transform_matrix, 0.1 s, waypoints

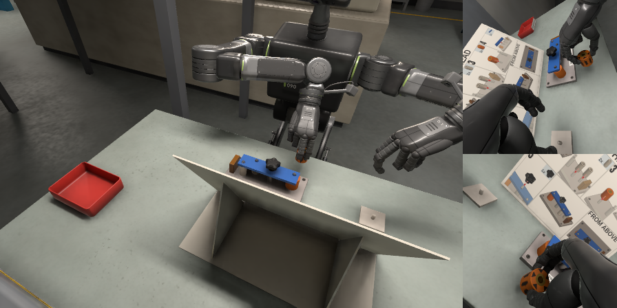R 402 93 918, 1 0 -100, 99 17 1, 27, tips 15 27 124, 23 69 125, 5 69 124, -10 40 60, -21 39 54. L 467 304 1011, 0 0 -100, -47 88 0, 54, tips 15 -12 125, 23 -81 126, 6 -82 126, -10 -40 66, -21 -39 60. Base. Camera 1004 149 1426, -66 -32 -68, -44 90 1
right matrix: -0.170 0.985 0.005 0.402 0.985 0.171 -0.002 0.093 -0.003 0.005 -1.000 0.918; gripper: 0.027; thumb: 0.015 0.027 0.124; index: 0.023 0.069 0.125; middle: 0.005 0.069 0.124; ring: -0.010 0.040 0.060; little: -0.021 0.039 0.054
left matrix: -0.883 -0.468 0.001 0.467 -0.468 0.883 0.001 0.304 -0.002 0.000 -1.000 1.011; gripper: 0.054; thumb: 0.015 -0.012 0.125; index: 0.023 -0.081 0.126; middle: 0.006 -0.082 0.126; ring: -0.010 -0.040 0.066; little: -0.021 -0.039 0.060
base: 0.000 0.000 0.000

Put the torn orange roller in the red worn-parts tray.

right matrix: -0.179 0.984 -0.001 0.407 0.984 0.179 0.001 0.054 0.001 -0.001 -1.000 0.943; gripper: 0.012; thumb: 0.019 0.064 0.108; index: 0.021 0.048 0.118; middle: 0.005 0.051 0.117; ring: -0.010 0.040 0.058; little: -0.021 0.040 0.053
left matrix: -0.888 -0.460 -0.001 0.467 -0.460 0.888 0.004 0.303 -0.001 0.004 -1.000 1.012; thumb: 0.016 -0.011 0.125; index: 0.023 -0.082 0.125
